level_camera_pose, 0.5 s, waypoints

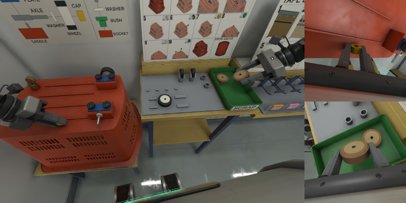R 389 372 419, -68 73 11, 14 -1 99, 59. L -325 396 206, 43 89 14, 88 -45 17, 20. Base. Head -11 53. Camera 1236, 0 80 60, 100 0 0
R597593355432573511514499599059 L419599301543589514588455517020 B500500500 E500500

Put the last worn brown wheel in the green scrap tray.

R600594356433573511516500599049 L419600301543589514588455516000 E501500
